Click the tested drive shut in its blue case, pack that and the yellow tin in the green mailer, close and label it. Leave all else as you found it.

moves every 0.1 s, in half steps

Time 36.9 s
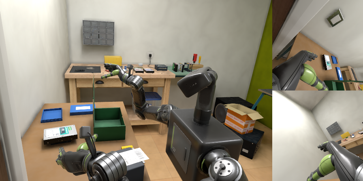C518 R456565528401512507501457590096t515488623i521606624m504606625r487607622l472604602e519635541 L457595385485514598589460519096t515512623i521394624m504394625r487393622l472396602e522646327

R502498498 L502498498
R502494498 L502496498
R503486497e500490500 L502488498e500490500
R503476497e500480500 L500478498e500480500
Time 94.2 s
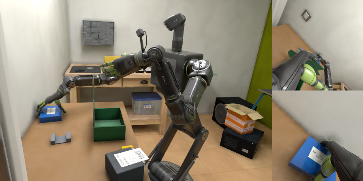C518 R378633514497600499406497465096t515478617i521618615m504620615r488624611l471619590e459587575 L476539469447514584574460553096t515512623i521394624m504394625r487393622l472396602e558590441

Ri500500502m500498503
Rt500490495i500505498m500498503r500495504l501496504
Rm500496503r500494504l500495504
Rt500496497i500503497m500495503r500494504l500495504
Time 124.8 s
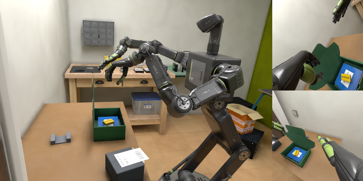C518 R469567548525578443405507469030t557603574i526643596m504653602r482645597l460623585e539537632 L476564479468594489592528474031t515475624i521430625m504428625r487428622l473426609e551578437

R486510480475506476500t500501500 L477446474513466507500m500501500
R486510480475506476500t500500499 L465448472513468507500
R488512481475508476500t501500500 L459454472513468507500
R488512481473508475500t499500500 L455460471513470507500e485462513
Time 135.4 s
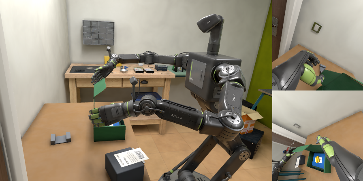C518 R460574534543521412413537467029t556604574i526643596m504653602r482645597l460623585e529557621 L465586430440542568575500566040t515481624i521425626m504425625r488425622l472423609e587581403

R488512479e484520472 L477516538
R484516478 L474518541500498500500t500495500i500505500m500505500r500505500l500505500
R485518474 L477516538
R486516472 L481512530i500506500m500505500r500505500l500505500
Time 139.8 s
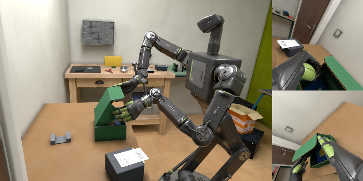C518 R490591503505521402407537503028t556604574i527644597m504652603r482645597l460623585e526520599 L481601460409541512513500599001t515462624i521445627m504448625r488442621l472451610e581614438

Ri500499501m499500499
Rm500501499
hold
Ri500498502
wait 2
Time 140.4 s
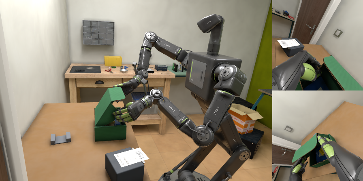C518 R490591503505521402407537503029t556604574i527644596m504653602r482645597l460623585e526520599 L481601460409541512513500599001t515462624i520445627m504448625r488442621l472451610e582614438

R502492511503492503500e506506528
R502482525511486505500i500498503e516500547
R502474535517480508500i500497503e525492553
R502472537522476511500m500499501e529486552
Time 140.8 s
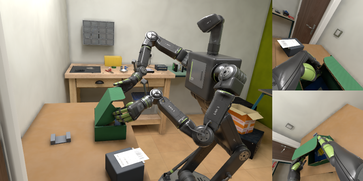C518 R490588508513528405406534498028t556604574i526643598m504653602r482645597l460623585e529519607 L481601460410541512513500599001t515462624i520445627m504448625r488442621l472451610e582614438

R499476533526476512500i501500500m500501500
R495478521526476514500i501502498m500501500 Lt499492498m500501499
R493480513527476514500
R494484509527476514500i500501499m500500499
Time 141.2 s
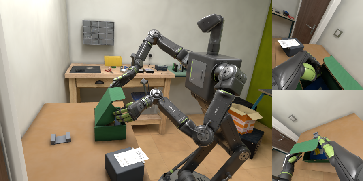C518 R490585513525548416404526487029t556604574i527643598m504654602r482645597l460623585e533516613 L481601460410541512513500599001t515463624i520445627m504448624r488442621l472451610e582614438

R495482505527476514500m500501498
R493486503526476514500e497508503
R492486500526476514500m500501498e491518502
R492490500527476514500e488522499
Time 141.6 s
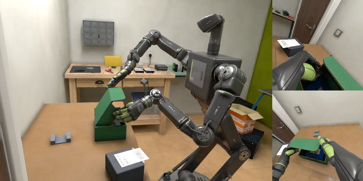C518 R488582515533566433406520474028t556604574i527644597m504652604r482645597l460623585e533517613 L481601460410541512513500599001t515463624i520445627m504448624r488442621l472451610e582614438

R491492496527476516500m500502497e484518488
R490494490525476516500e483508476
R489496483525476516500m500503496
R490500479525476516500
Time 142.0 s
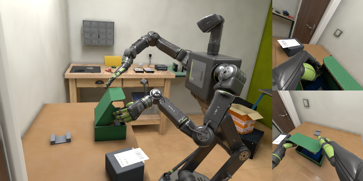C518 R486582514534582454409515461028t556604574i527644597m504651606r482645597l460623585e530519609 L481601460410541512513500599001t515463624i520445627m504448624r488442621l472451610e582614438

R488504471525476516500
R486510464525476516500
R484514455523476516500
R484520451523476516500 Lt499494498i500510497
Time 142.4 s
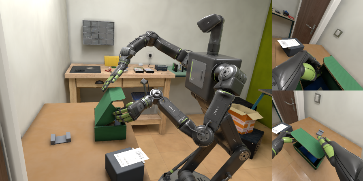C518 R482585507531592476416514447028t556604574i527644597m504651606r482645597l460623585e525519596 L481601460410541512513500599001t515463624i520445627m504448624r488442621l472451610e582614438

R488522454521476515500 Lt500498499i500503499
R494524462515480514500 Lt500501500i500499500m500499500r500499500l500499500
R511530480508488508500e496500464 Lt500503500i499494500m500496500r500496500l500496500
R523530497503496503500e501494486 Lt500505500i499493500m500494500r500494500l500495500
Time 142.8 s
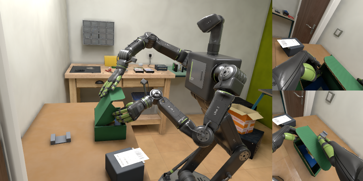C518 R481591499525597492423514437028t556604574i527644597m504651606r482645597l460623585e523520584 L481602460410541512513499599004t515464624i521443627m504447624r488441621l472450609e582614438

R520520504i500500499m500503497 Lt500516500i500480499m500483501r500484500l499480500
R511508505m500503496 L505496503t500526500i500470496m500476501r500478501l499472501
R505502503500500500500i500499501 L522488501t500530500i500469496m500468500r500472501l499468500
Rm500502497 L544480496t500520500i500482499m500475500r500481500l500475498e517500481
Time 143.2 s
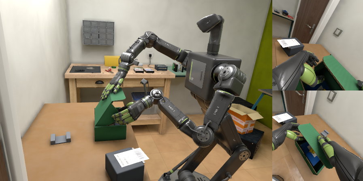C518 R483594499524597492423514437030t556604574i527645595m504653602r482645597l460623585e523519584 L482602461410542513514499599057t515489625i520413624m504421625r488417622l471421611e583614437

Rm500500499 L567470493i501494501l501486497e527500473
R504498501 L584460492i501501501m500496500e531500474
Ri499498503m500499501 L585448497l501497499e521498480
Ri499497503 L571440502m500501500e502494490
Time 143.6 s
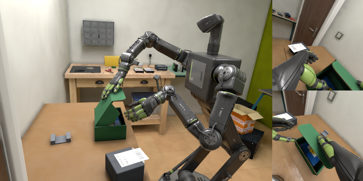C518 R483594499524597492423514437030t556604574i527645595m504653601r482645597l460623585e523519584 L499593460410542513514500599076t515499625i521408625m504407625r488407622l472407608e589614432

R506502501i500497504 L533436509e470488507
R508504502 L494436515e444480520
R507504504 L480446516
R507504504 L483462512
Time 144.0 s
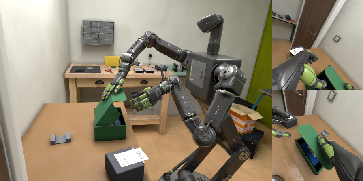C518 R484594499524597492423514437029t556604574i527644597m504653602r482645597l460623585e523519584 L501581462410542513514499599076t515499625i521408625m504408625r488407622l472406608e580611434

R507504504502500500500i500499501 L492478506
L500490502500500500500
hold
Ri500497503
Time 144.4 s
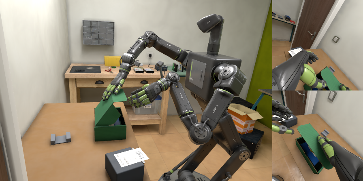C518 R484595500523597492423514437029t556604574i527644596m504653602r482645597l460623585e523519584 L500579463410542513514499599076t515499625i521408625m504408625r488407622l472406608e577610436

Ri500497503
Ri500497503
R504498501 L500500502
L484504500
Ri500497503 L466508498
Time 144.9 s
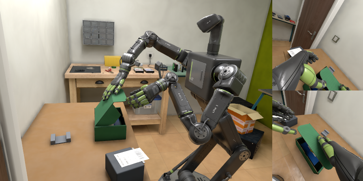C518 R484595500524597492423514437029t556604574i527644596m504653602r482645597l460623585e523519584 L497580462410542513514500599076t515499625i521408625m504408625r488407622l472406608e577610436

Ri500497504 L450512495e487492501
L446516496e487492501
R510504502 L473526500e504504501
R516508504 L507536504e525516498
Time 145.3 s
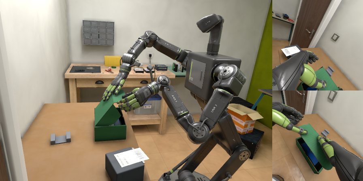C518 R485595500524597492423514437029t556604574i527643597m504653602r482645597l460623585e524518584 L488585462410542513514499599076t515499625i521408625m504408625r488407622l472406608e576610437

R516510504 L518540504e532518495
R514508503e495512505 L514538503
R510506502i500498502e494516509 L506538501
R507506504e494516507 L502536500t498499499
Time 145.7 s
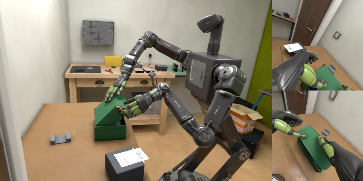C518 R487597500523597493423514437028t556604574i527642598m504653602r482645597l460623585e523519585 L491593462410542513514499599076t517499625i521408625m504408625r488407622l472406608e582613436

R509506504 L498532500
R510506502i500499501 L496532499
R508504502i499499500 L494528499t497498500
R508506502 L490526498
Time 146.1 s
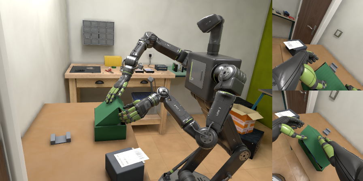C518 R489599501524597493423514437028t556604574i527642598m504653602r482645597l460623585e523520585 L489600462410542513515499599077t516500624i521408625m504408625r488407622l472406608e585615436

R508506502 L488524497t497497500
R508506502i500501499 L488522499
R514512503e496510507 L494526499e504500499
R520518504e493518511 L502530500t497497500e511502498
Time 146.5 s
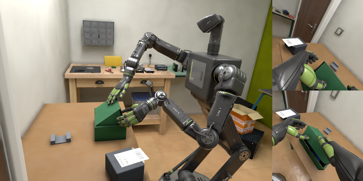C518 R491601501524597493423514437028t556604574i526643597m504653602r482645597l460623585e523521586 L488605462410542514515499599076t516499624i521408625m504408625r488407622l472406608e587616436

R520520504i500501500 L506532501t497497501e515506499
R518520504 L508530502
R514518503 L508526502t497496501
R512518503e495516505 L508520502
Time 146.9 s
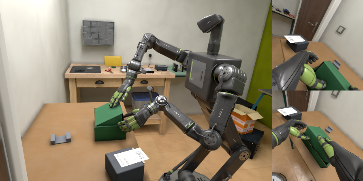C518 R494606502523597493423514437029t556604574i526644597m504654601r482645597l460623585e522522587 L489612462410542514515499599076t513499624i521408625m504408625r488407622l472406608e591617435

R512516503e492522508 L508512502t499496500
R510514502e492520506 L506506501
R510516502m501498502e496514501 L504500501t502496500
R512520503m501498503r501499501 L504496499
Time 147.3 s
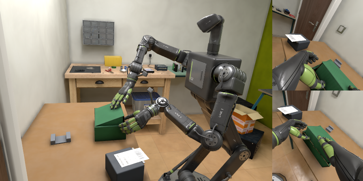C518 R495609502523597492423513437030t556604574i526643597m504655599r482646596l460623585e521526588 L490614462411543513515499599074t512497624i521408625m504408625r488407622l472406608e592618436

R512524503 L506492499t503497501
R510524502e492524500 L506494499t504499501
R510524502m501496505r500498502e491530504 L510496502
R508524502r500498503e491528502 L516494504t504500500
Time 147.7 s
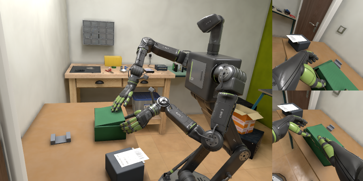C518 R497613502522597492423513438030t556604574i526643597m504655600r482645596l460623585e520529589 L492613462410542513514500599073t515496625i521408625m504408625r488407622l472406608e593618435

R508524502 L533484497
R506520501 L552472487t500502499
R506518501 L561464483e527494471
R506516501r500499501 L559464485t499502500e523492472
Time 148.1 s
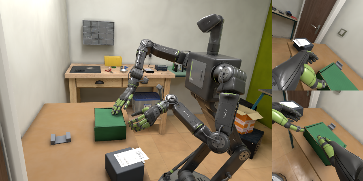C518 R497617502522597492423513438030t556604574i526643597m505655601r482645597l460623585e519532589 L503607460410542513514500599075t516497624i521408625m504408625r488407622l472406608e598618431

R504514501 L548470488e521494480
R504516501 L535478492e515494487
R504516501 L517488496
R504516501m500496505r500497503
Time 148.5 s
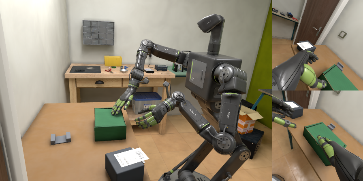C518 R497618502520597491423510438030t556604574i526643597m505655600r483646596l460623585e519533589 L509603459410542513514500599075t515498625i521408625m504408625r488407622l472406608e602617428

R504514501504498493500m500495505
hold
Rm499495506r499497504
Rm499494507
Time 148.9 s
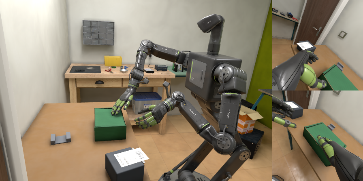C518 R497618502520597490423510437030t556604574i526643597m505655600r482646596l460623585e519534589 L509603459410542513514500599075t515498625i521408625m504408625r488407622l472406608e602617428

Rm499493507
Rm500493507
Rm500493507 L498500498
Rm500493508
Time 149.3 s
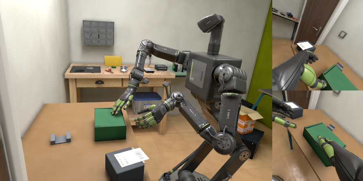C518 R496618502520597490423509437029t556604574i526643597m504654601r482645597l460623585e519534589 L509603458410542513514500599075t515498625i521408625m504408625r488407622l472406608e602617428

hold
Rm500492508 L500500498
Rm500493508
hold
R507502504m500493508r500498502 L505494495496500499500t500489500i500514500m500512500r500512500l500511502
R507480504m500492508 L511486486488504497500
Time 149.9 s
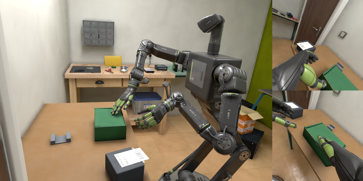C518 R497618502520597490423510437029t556604574i526643597m504654602r482645598l460623585e519533589 L509603458411543513514501599070t515496625i521411625m504410625r488410622l473409609e602616427

R496454509503494495500 L516478473481508494500t500489500i500513500m500512500r500512500l500512501
R476432523500484502500 L517476461475510492500t500490500m500511500r500511500l500510500
R459430538496474507500m500504496r500501499 L515478454469512491500t500491500i500505500m500505500r500505500l500503500e522450437
R446444547496468509500m500506494r500501498 L511482451467512491500t500497500i500504500m500505500r500505500l500503500e525444436
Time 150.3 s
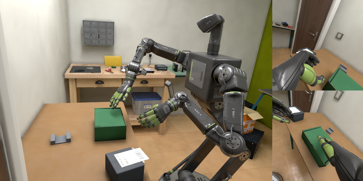C518 R492606507520598492430509429026t556604574i526643597m504647608r482644599l460623585e521531596 L512599449414550511522517596042t515482625i521424625m504425625r488425622l473423610e606609417

R440464548495466511500m500506494 L506486454465512490500t500497499i500504500m500503500l500502500e525446444
R438480545495464513500r500501499 L503492458466512488500i500501500m500501500e523448452
R441494544495464513500 L507496459466510488500t500493499i500502500m500502500e524448458
R445508543495464511500 L511498461466510488500t500499500i500500501m500501500e527448463
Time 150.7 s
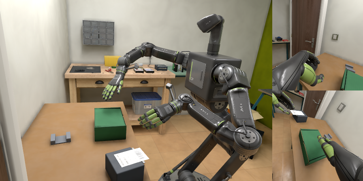C518 R478601516514599493450501413029t556604574i526643597m504653602r482645597l460623585e522540605 L513598439419559504532539586036t515478624i521428625m504427625r488427622l473425610e611597406

R450518540495468511500 L514500464466510488500t500496500i500502500m500502500e528448467
R452524538496472509500 L516502465466510488500t499502501i500501500m500499500
R461526534496478507500 L518504465466510488500i500500499m500499500
R474526525497484505500 L520504466466510488500i500499500
